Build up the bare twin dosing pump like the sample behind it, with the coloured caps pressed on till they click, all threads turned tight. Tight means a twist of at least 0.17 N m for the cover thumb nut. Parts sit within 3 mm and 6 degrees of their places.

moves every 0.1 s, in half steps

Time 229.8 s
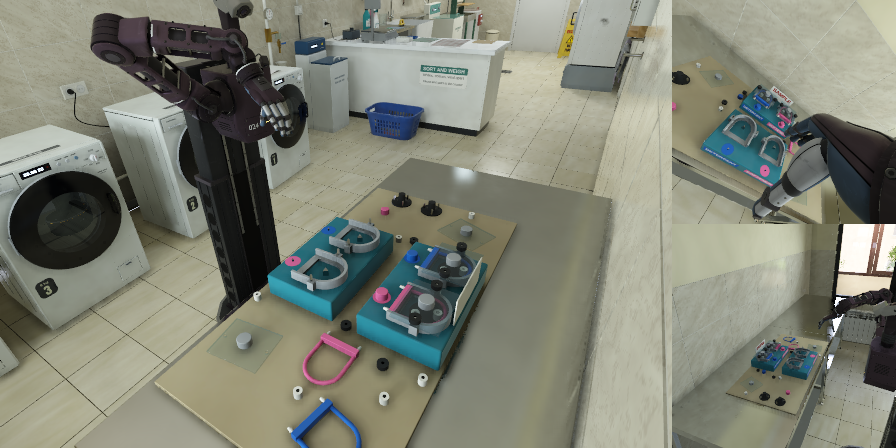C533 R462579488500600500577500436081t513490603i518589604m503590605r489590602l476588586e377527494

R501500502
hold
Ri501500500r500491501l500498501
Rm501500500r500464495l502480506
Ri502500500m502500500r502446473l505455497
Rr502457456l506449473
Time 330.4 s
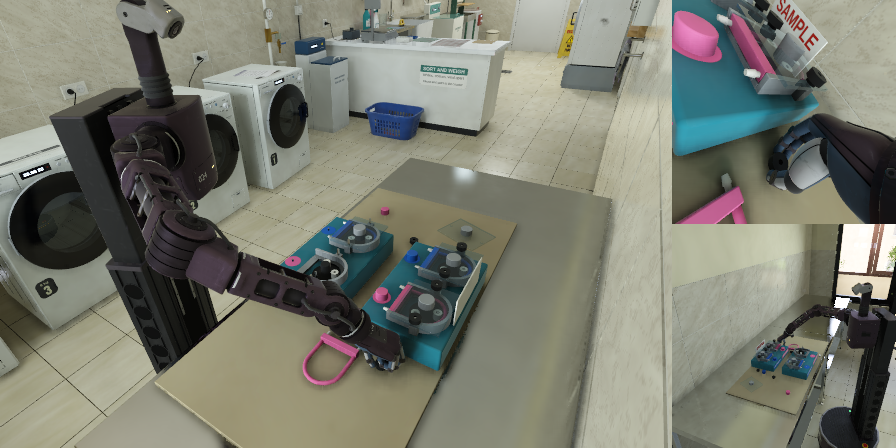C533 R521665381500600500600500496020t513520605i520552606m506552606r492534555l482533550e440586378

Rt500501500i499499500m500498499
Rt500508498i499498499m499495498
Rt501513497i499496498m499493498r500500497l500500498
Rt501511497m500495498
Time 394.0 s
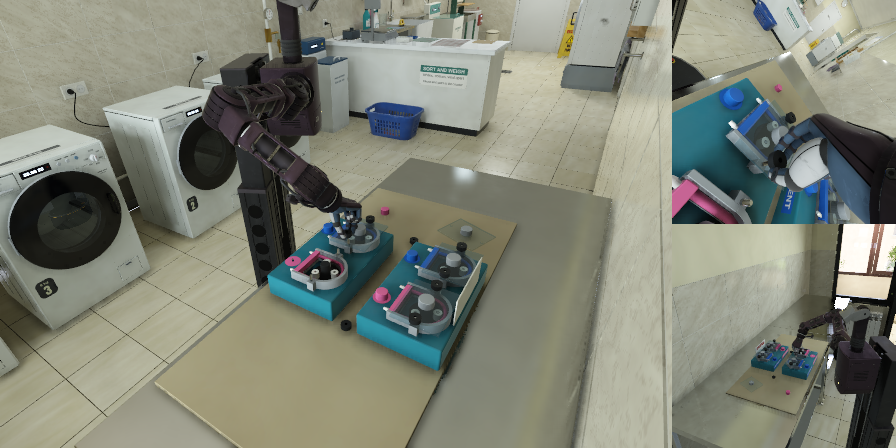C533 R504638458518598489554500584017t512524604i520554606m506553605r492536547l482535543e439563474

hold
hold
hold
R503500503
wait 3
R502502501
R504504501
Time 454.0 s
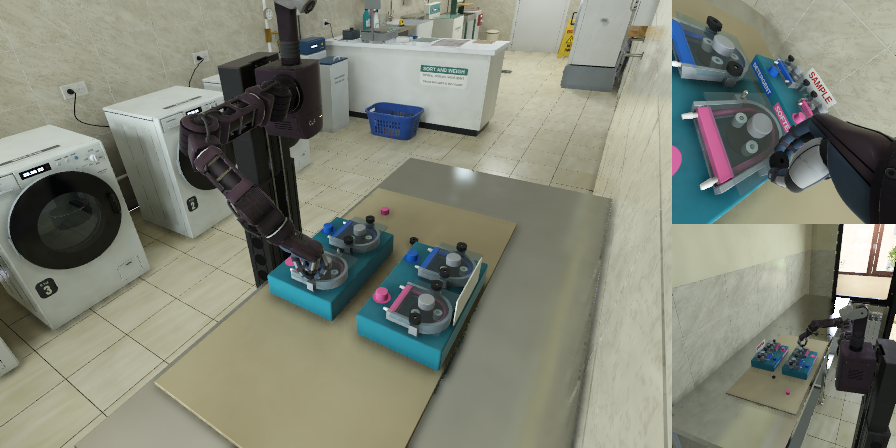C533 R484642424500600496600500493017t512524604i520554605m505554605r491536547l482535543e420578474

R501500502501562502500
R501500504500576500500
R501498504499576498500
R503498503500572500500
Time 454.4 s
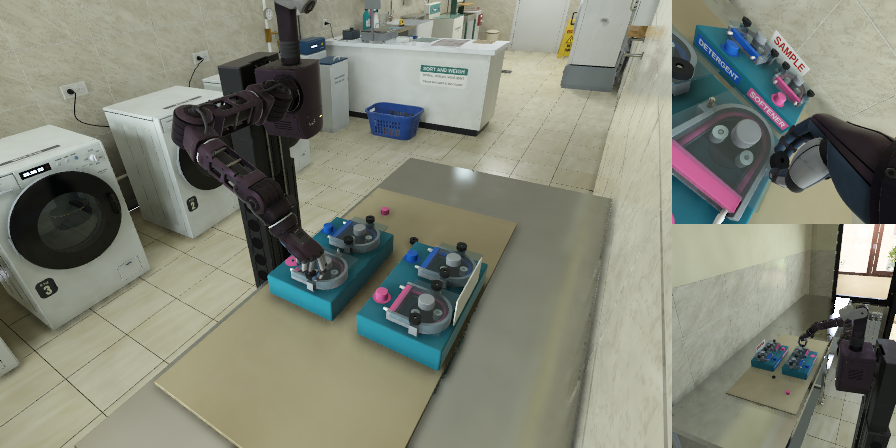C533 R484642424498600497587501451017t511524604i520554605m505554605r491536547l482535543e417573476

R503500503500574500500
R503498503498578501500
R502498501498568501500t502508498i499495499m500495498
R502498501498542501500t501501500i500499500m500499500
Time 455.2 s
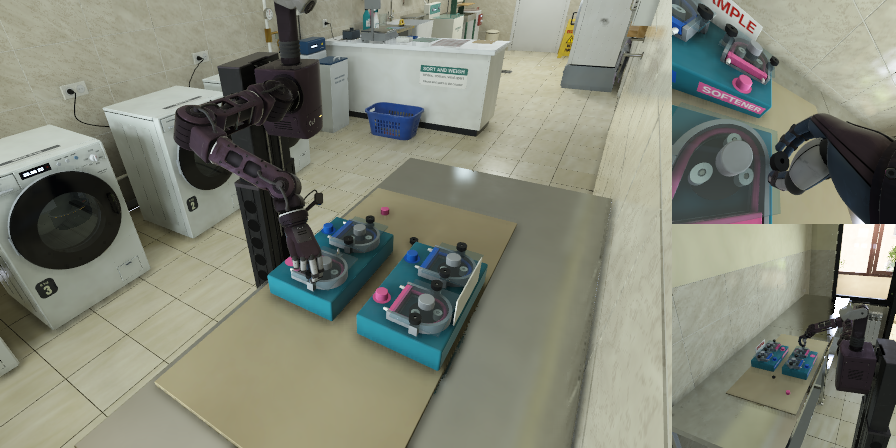C533 R484642424496600498546500411026t511520604i520558605m505558606r491536547l482535543e418573475

Rm500503500r500498502l500499503
Rt501499500i500501500r500498505
Ri500501500r501498505l501498503
Rr500500502l501499503
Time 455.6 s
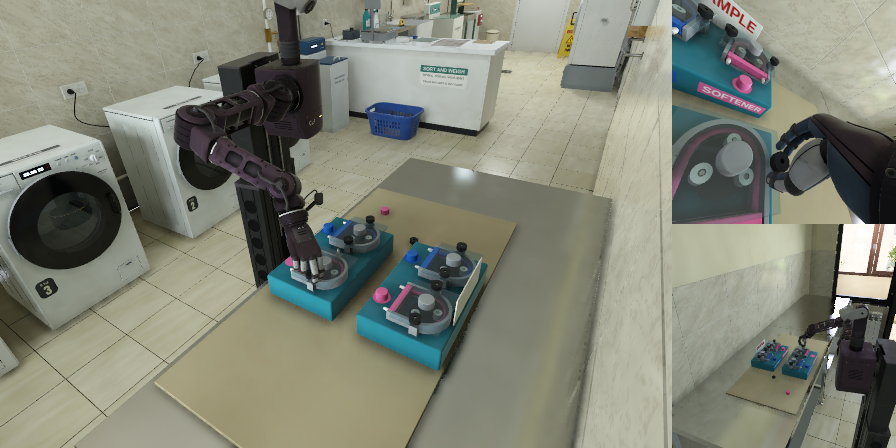C533 R484642424496600499547500411029t512518604i520560605m505561606r492533552l482533547e418573475

Ri500501500r500500502l501499503
Rl500500502
Rr500500502
Rr500500502l500500501
R507498504501500496500
R517498508502500491500r500500502
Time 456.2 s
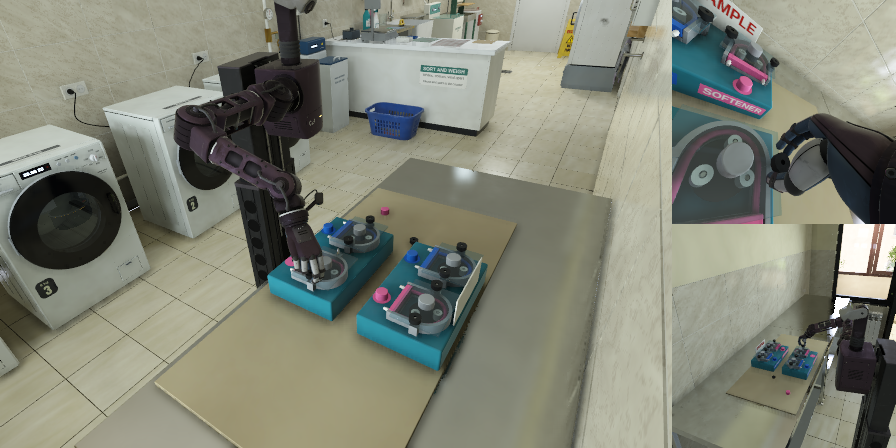C533 R485642425498600499547500412030t512518604i520561605m505561606r492534555l482533549e418573475

R517498518502500493500r500500501
R510500528
R476500511l500500501
R441500481
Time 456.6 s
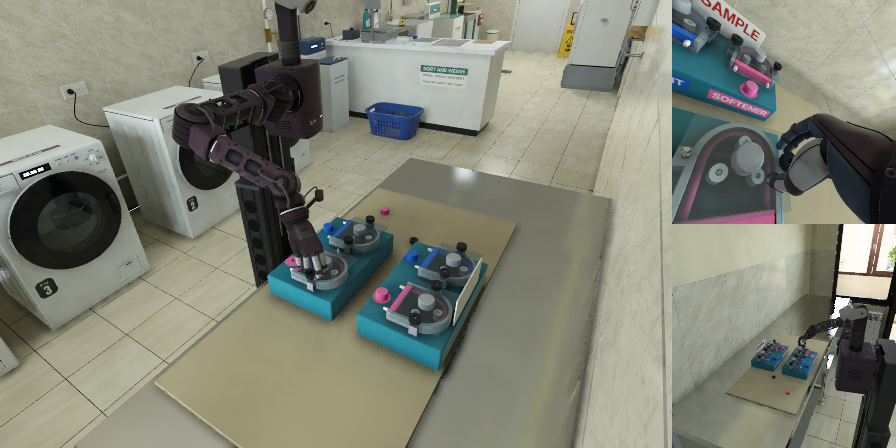C533 R485642428500600500547499412031t512518604i520561605m506563606r492533555l482533550e417572476

R451500457
R492500455m500496499
R540498481
R564498514
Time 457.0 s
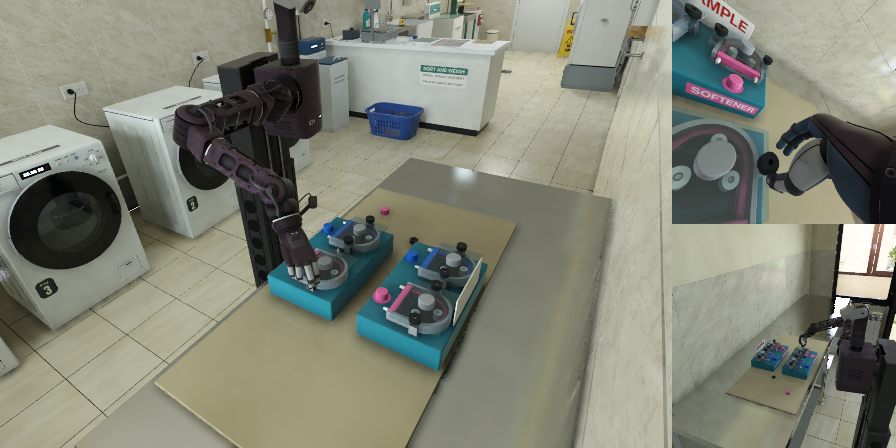C533 R483642421500600500546500411032t509516604i520561605m506561605r492534555l482533550e418573475

R546498541
R515498554t508505500
R467500525t505505500
R432500487t501501500
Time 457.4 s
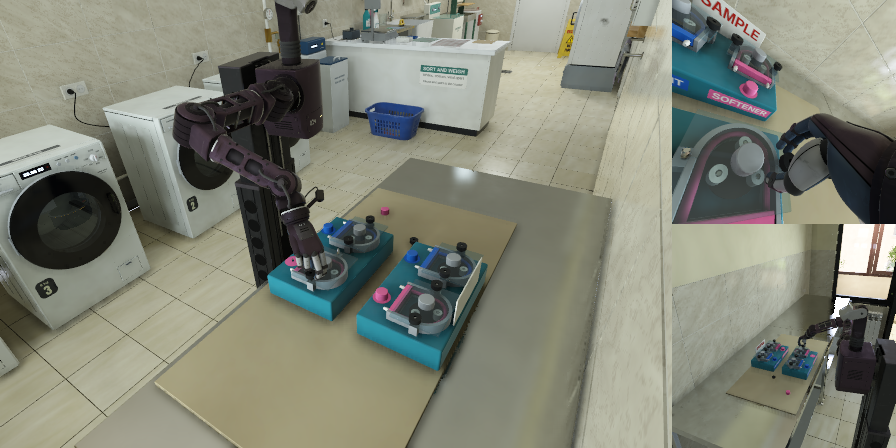C533 R484642427500600499547499412032t514518604i520561605m507564606r492534555l482533550e418572476

R450500460m499499500
R491500453
R540500479
R564500514
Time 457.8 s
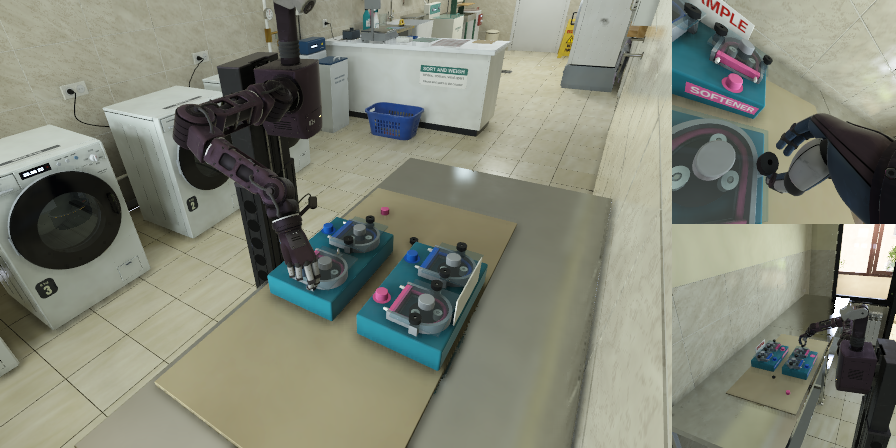C533 R483642420500600500546500411032t509516604i520561605m505561605r492534555l482533550e419572475

R547498543
R517498555
R467500525t504505500
R432500487t501501500e464478520
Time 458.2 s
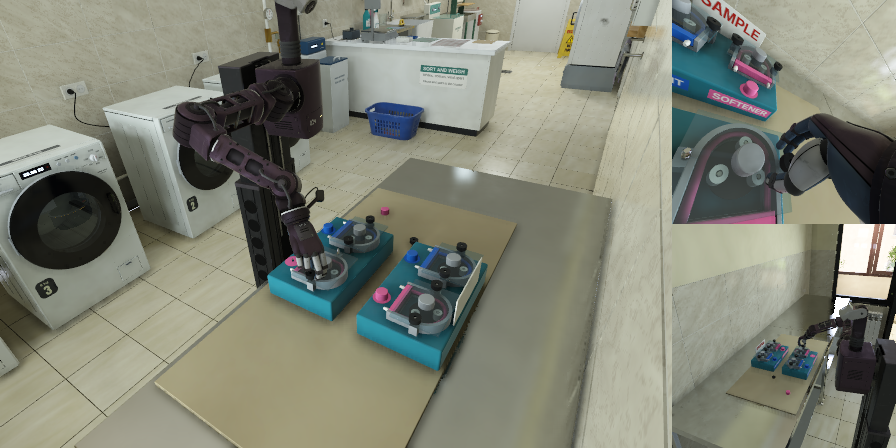C533 R486642428500600500547499412031t513517604i520561605m505562606r492534555l482533550e418571476

R449500458
R491500453
R540498479
R564498516
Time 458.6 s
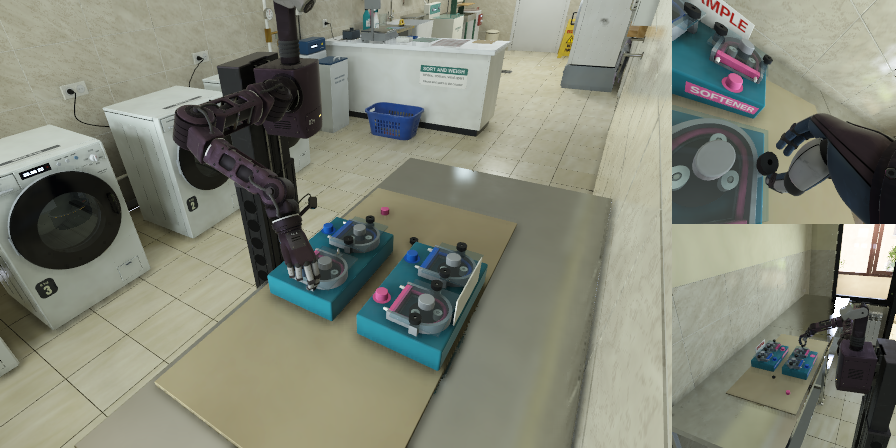C533 R483642420500600500546500411033t509516604i520561605m505561606r492534555l482533550e418573475

R547498543
R515498556t507505500
R467500525t504505500
R432500487t501502500
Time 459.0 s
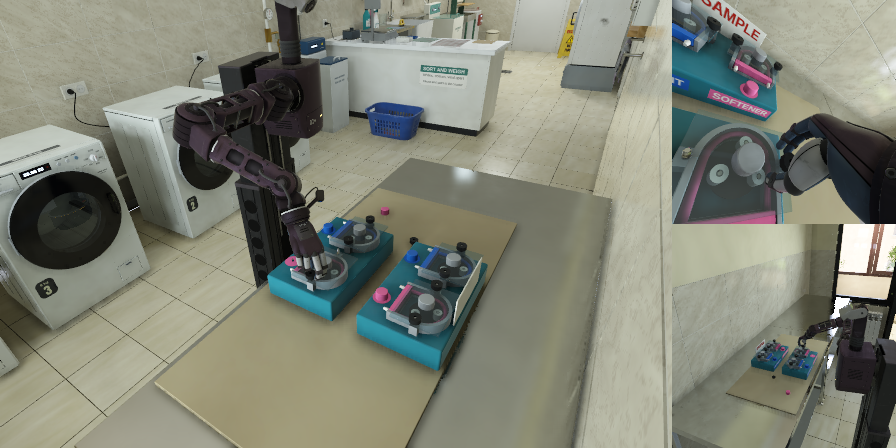C533 R484642427501600499547499412032t513518604i520561605m506564606r492534555l482533550e418572476

R449500458
R491500453
R540498479t499499500
R564498516
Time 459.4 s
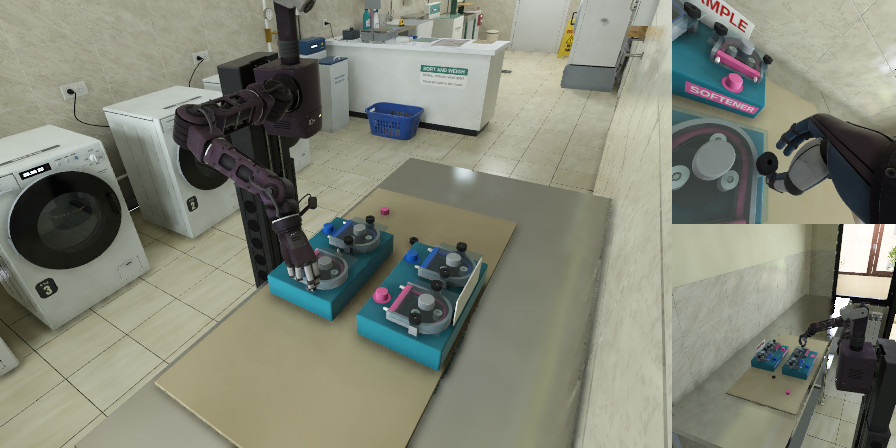C533 R483642420500600500546500411032t509516604i520561605m505561606r492534555l482533550e419572475

R547498543
R515498556t507505500
R467500525t504505500
R434500487t501502500
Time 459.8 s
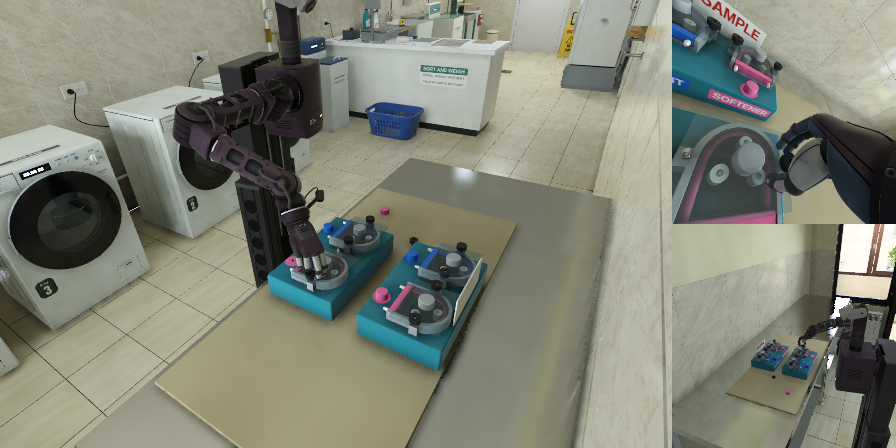C533 R486642428500600500547499412031t513518604i520561605m505562606r492534555l482533550e418571476

R449500458
R491500453
R540500479
R564500514
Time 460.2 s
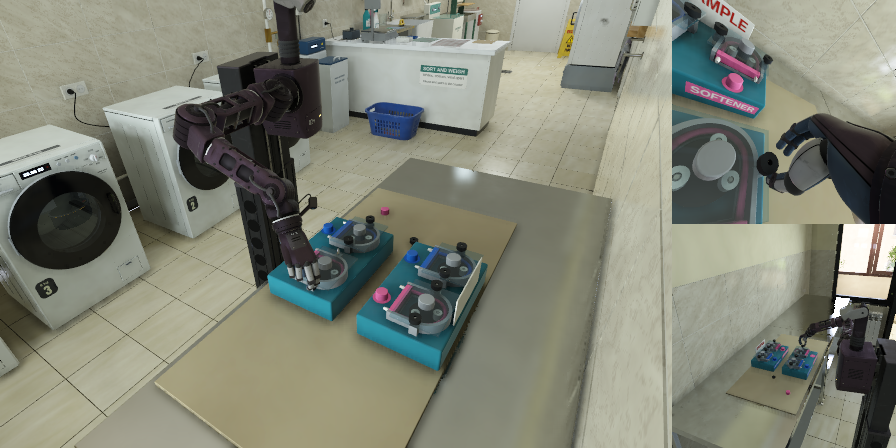C533 R483642420500600500546500411032t509516604i520561605m505561606r492534555l482533550e419572475

R547498543t501500500
R517498555
R468500527t505505500
R434500487t501501500
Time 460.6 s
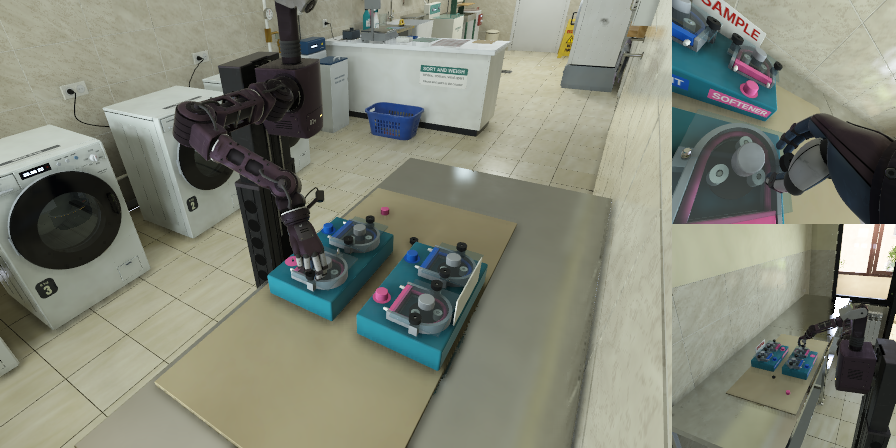C533 R484642427501600499547499412032t513518604i520561605m506564606r492534555l482533550e418571475

R449500458
R491500453
R538498479
R564498514
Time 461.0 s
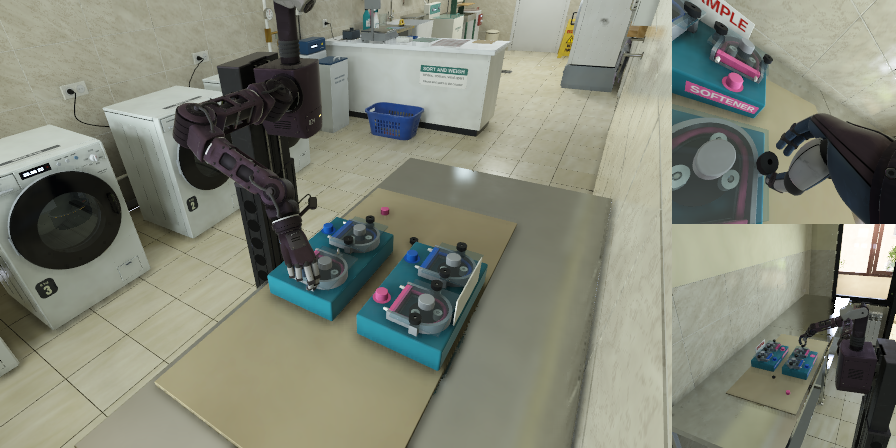C533 R482642420500600500547500412031t513518604i520561605m505561606r492534555l482533550e419572475

R541498528
R503498526t507505500
R483500513t505507500
R485500506t501503500
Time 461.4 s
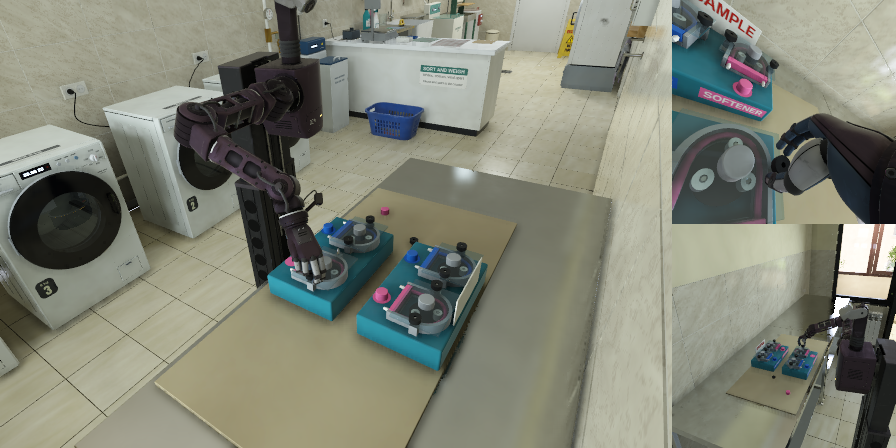C533 R485642424500600500547499412030t513518605i520561605m505561605r492534555l482533550e419572475

Rt500501500
Rt499499500
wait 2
R508498506
R515498510
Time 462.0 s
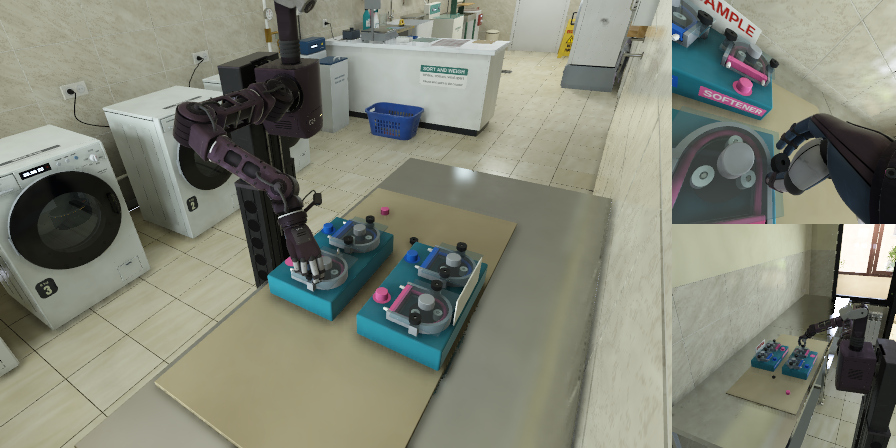C533 R485642425500600500547500412030t513518605i520561605m505561605r492534555l482533550e419571475

R515500523
R505500528
R468500504e478488512
R439500475e473484516
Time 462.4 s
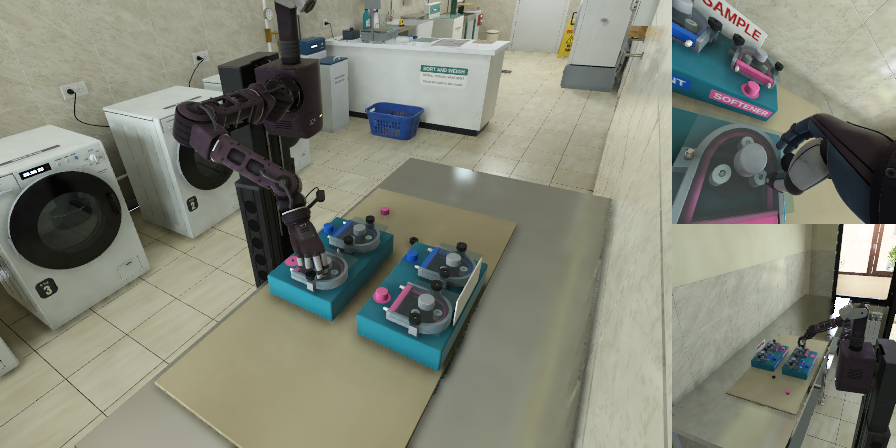C533 R485642428501600500547499412032t513518605i520561605m506564606r492534555l482533550e418571476

R457500456
R501500456m500497499
R546498486
R562500521
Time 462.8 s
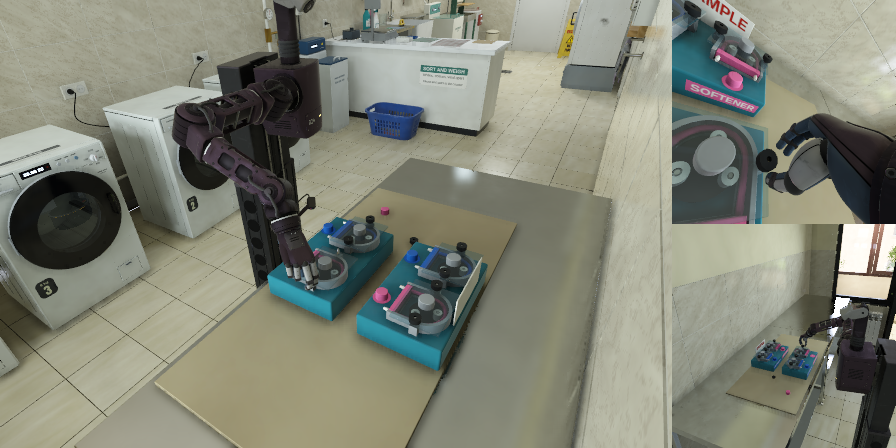C533 R483643420500600500547500411031t511517605i520561605m505561605r492534555l482533550e419572475

R542498547500500500500
R508498552t507506500
R459498517
R432500479t501501500
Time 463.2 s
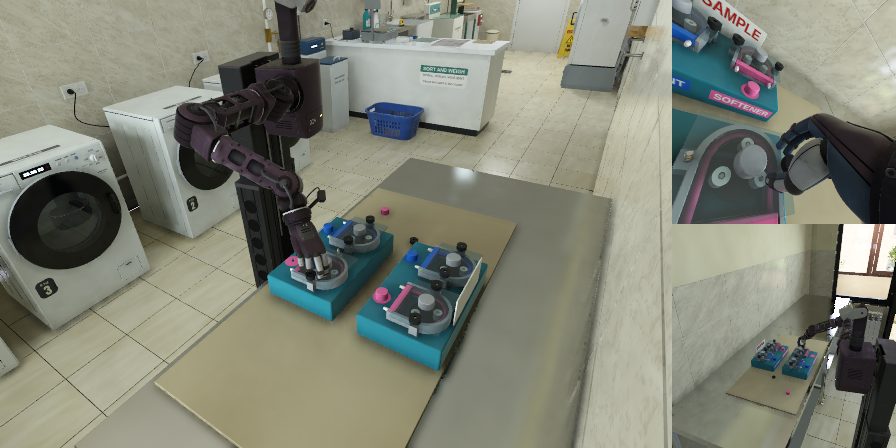C533 R485642428501600500547500412031t513518605i520561605m506563606r492534555l482533550e418571476

R454500454
R501500456
R546500487
R562500521
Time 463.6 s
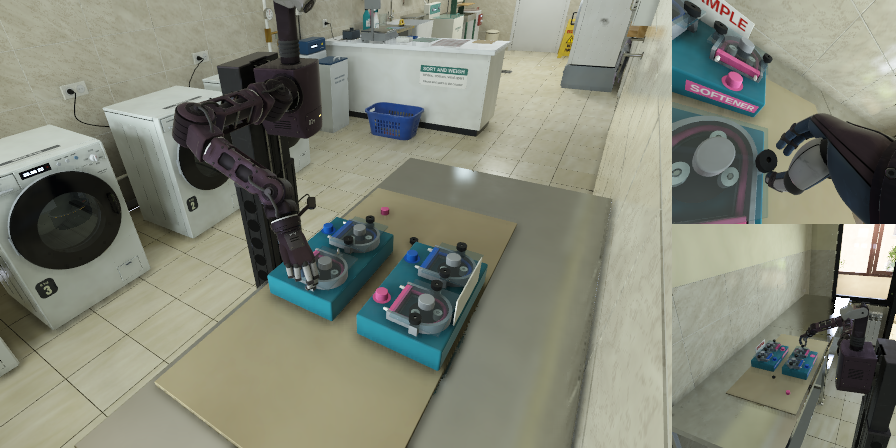C533 R483643420500600501546500411031t511517605i520561605m506561605r492534555l482533550e419572475

R542498547
R508498552
R460500519
R432500479
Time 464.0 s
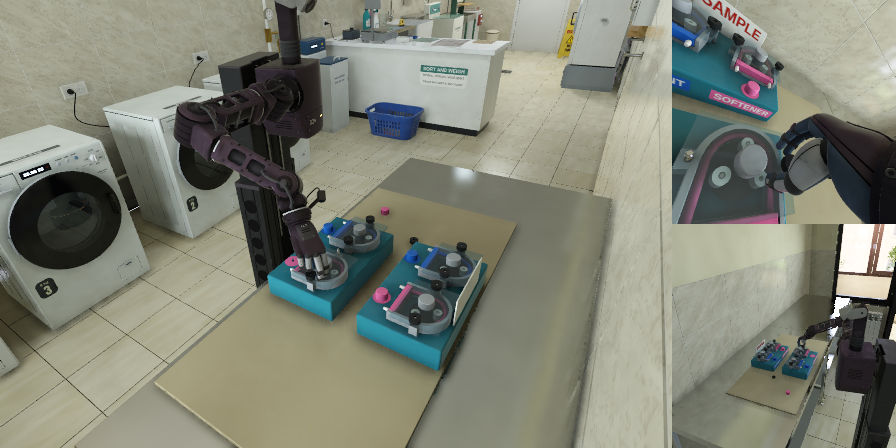C533 R485642428501600500547500412032t513517605i520561605m506563606r492534555l482533550e418571476

R454500454
R501500456
R546498487
R563500520
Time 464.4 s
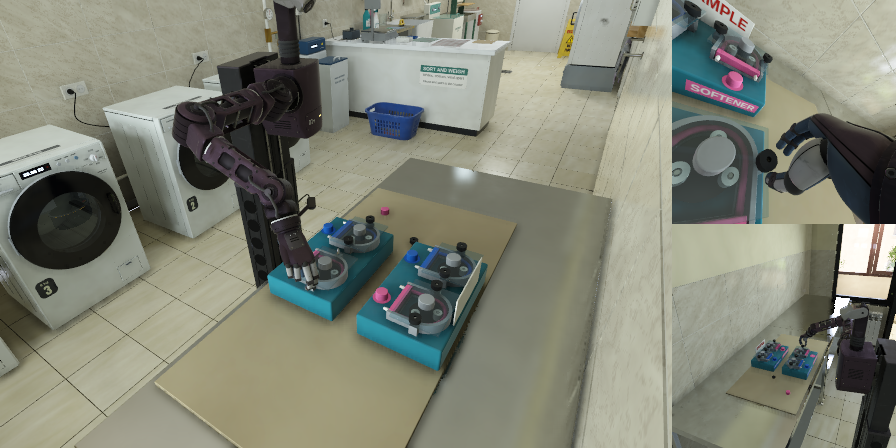C533 R483643420500600501546500411031t511517605i520561605m506561605r492534555l482533550e419572475

R542498547
R508498552t506506500
R458500520
R432500479t500501500
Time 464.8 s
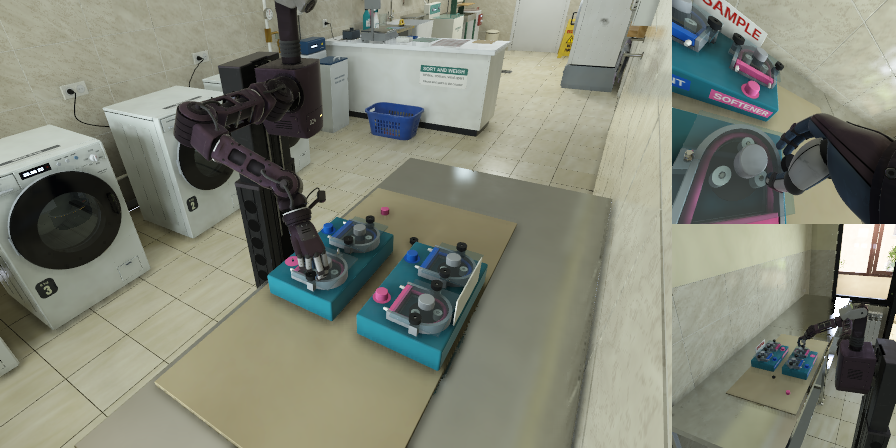C533 R485642428501600500547500412031t513518605i520561605m506563606r492534555l482533550e418570475

R454500454
R501500456
R548500487
R563500518
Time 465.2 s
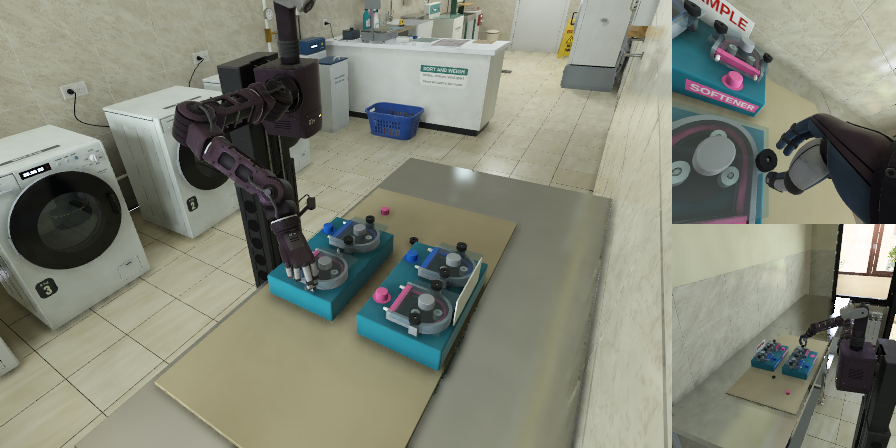C533 R481643420500600500547500412030t513518605i520561605m506561605r492534555l482533550e420571475

R533498528
R496498524t508506500
R482498511t505506499
R489498505t501502500
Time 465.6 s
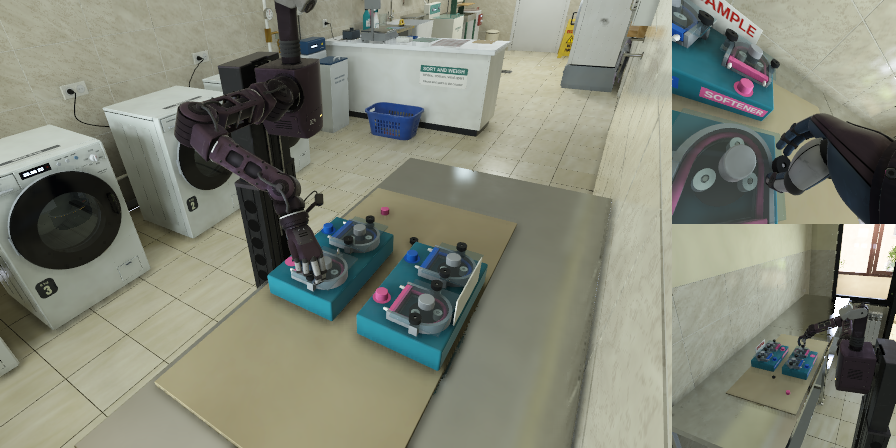C533 R485643424500600500547500412030t513518604i520561605m505561605r492534555l482533550e419571475

R497500503t499500500
hold
hold
Rt500499500
hold
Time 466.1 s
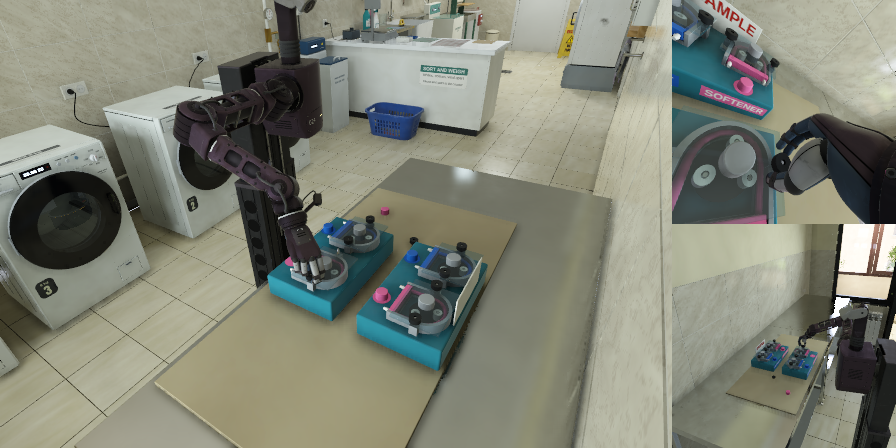C533 R484643425500600500547500412030t513518604i520561605m505561605r492534555l482533550e419571475

R503484503
R508458508e491498505
R531446529500496500500t500496500i500503500m500504500
R564458561500492500500
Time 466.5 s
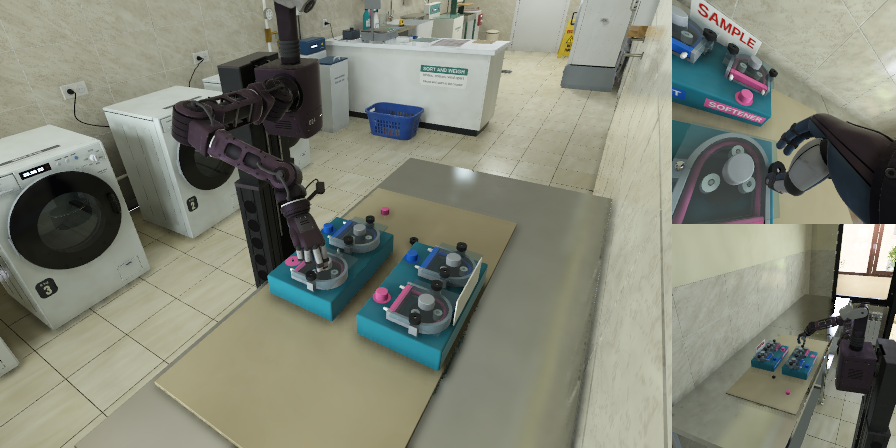C533 R488635428500600500548500412034t512516604i520562605m506563605r492534555l482533550e418570476

R591480585500490500500t500497500i500503500
R602500595500490500500
R602512593500490500500
R602518593500490500500
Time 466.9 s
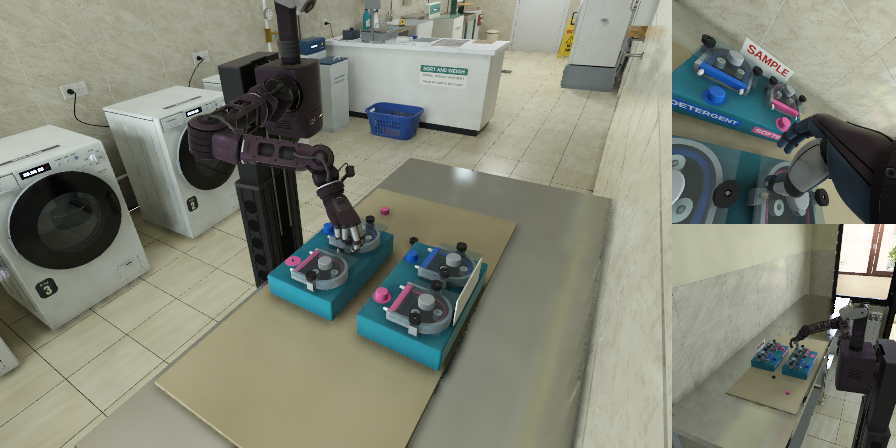C533 R506635444500600500553500415038t512514604i520564605m506565605r492534555l482533550e426577471

R600518593500490500500
R600516595500488500500
R600516593500488500500
R600518595500488500500e610546499
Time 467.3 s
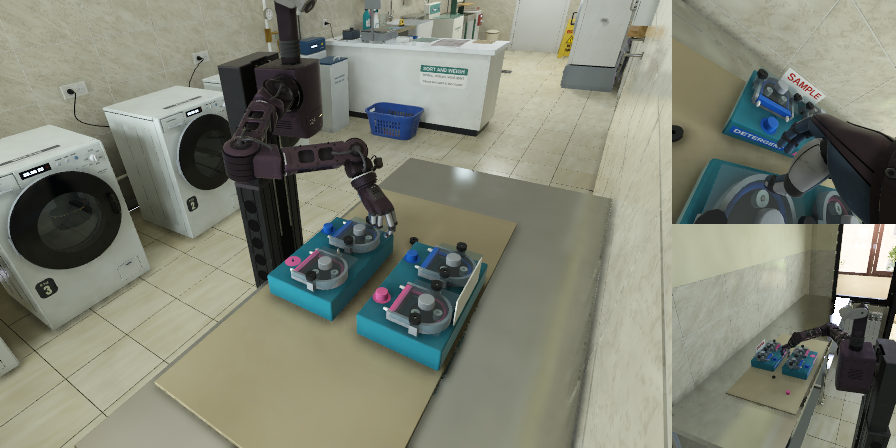C533 R529639465500600500560500420038t512514604i520564605m506565605r492534555l482533550e445591468

R600518593500490500500e615520504
R600520595500490500500e619502509
R587530584500490500500e608496516
R568544567500490500500e586494518
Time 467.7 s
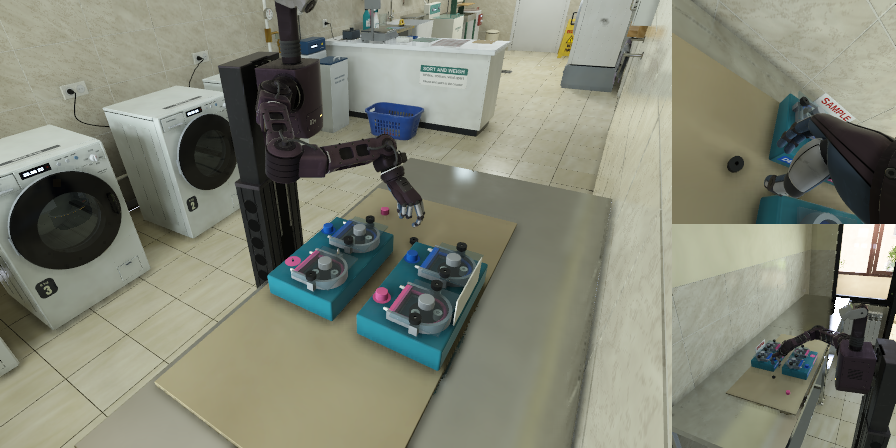C533 R548644482499600500566500425038t512514604i520564605m506565605r492534555l482533550e468593470

R543552542e558496515
R518550520499496498500e530506511
R503540505e507510504
R499528502
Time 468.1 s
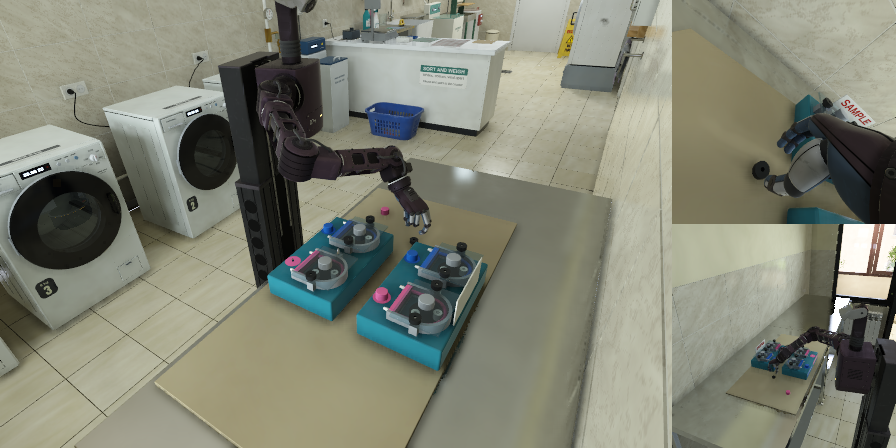C533 R552654485500600500568500426038t512514604i520564605m506565605r492534555l482533550e476594472

R499516502
hold
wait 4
R499498502
R496498501
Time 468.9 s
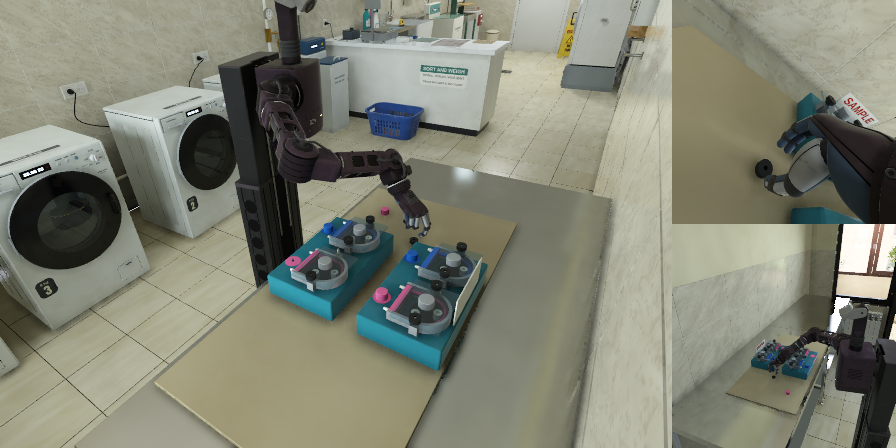C533 R552655486500600500568500426038t512514604i520564605m506565605r492534555l482533550e477595472

hold
hold
hold
R501514504
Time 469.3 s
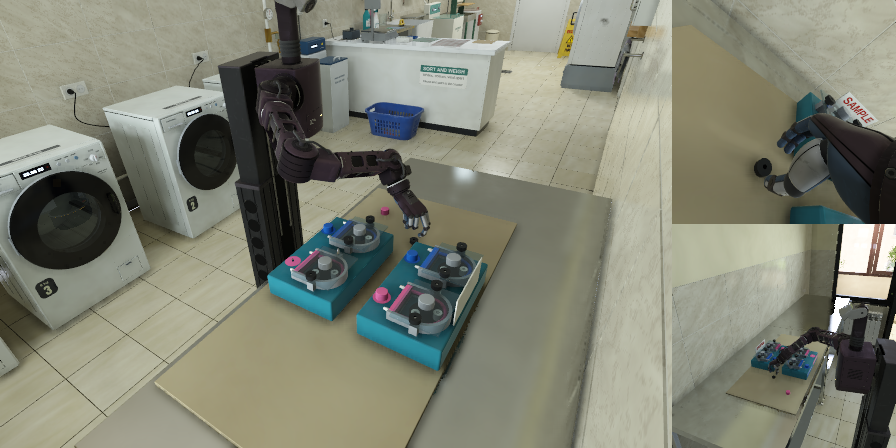C533 R551655485500600500568500426038t512514604i520564605m506565605r492534555l482533550e476594472

R501530504501500502500
R501538502
R501536502t500506500i500495500m500495500
R499530502
